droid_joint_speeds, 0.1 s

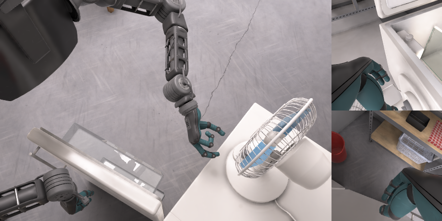R joints 46 63 -72 126 -123 87 -26, 386 -215 787, 6 53 -85, 0 -85 -53, 11, tips 15 34 125, 21 59 125, 4 60 125, -12 60 122. L joints 39 50 -56 112 3 -37 -23, 638 177 931, 90 30 -31, -29 95 6, 57, tips 15 -10 124, 23 -83 125, 6 -83 126, -10 -40 66. Torso joints 302. Camera 683 -140 1810, -26 32 -91, 78 62 -1

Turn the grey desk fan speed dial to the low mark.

[0.00, 0.00, 0.00, 0.00, 0.00, 0.00, 0.00, 0.89, 0.000, 0.000, 0.000, 0.000, 0.000, 0.000, 0.000, 0.000, 0.000, 0.000, 0.000, 0.000, 0.03, -0.02, 0.06, -0.12, 0.09, 0.04, 0.08, 0.40, 0.000, 0.000, 0.000, 0.000, 0.000, 0.000, 0.000, 0.000, 0.000, 0.000, 0.000, 0.000, 0.000]
